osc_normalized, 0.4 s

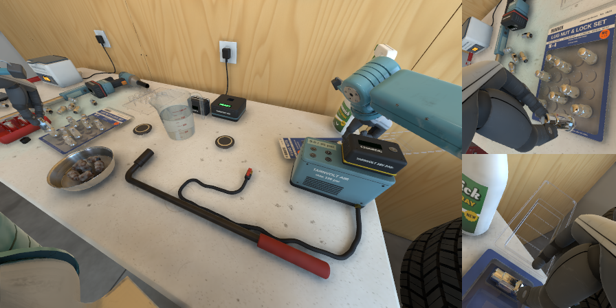R 768 -103 57, 15 9 -99, 50 -87 0, 15, tips 16 25 124, 16 68 126, 6 43 74. L 318 696 128, -24 5 -97, -60 -80 10, 2, tips 16 -35 124, 17 -60 125, 6 -45 63. Base. Head 30 45. Camera 268 41 362, 61 35 -71, 50 -87 0

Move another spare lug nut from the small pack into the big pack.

[-0.001, -0.002, -0.006, 0.000, 0.000, 0.000, 0.68, 0.000, 0.000, 0.000, 0.000, 0.000, 0.000, 0.000, 0.000, 0.000, 0.029, 0.365, -0.129, 0.226, 0.049, 0.114, 0.99, 0.000, 0.000, 0.000, 0.000, 0.000, 0.000, 0.000, 0.000, 0.000, 0.000, 0.000, 0.000, 0.000, 0.000]
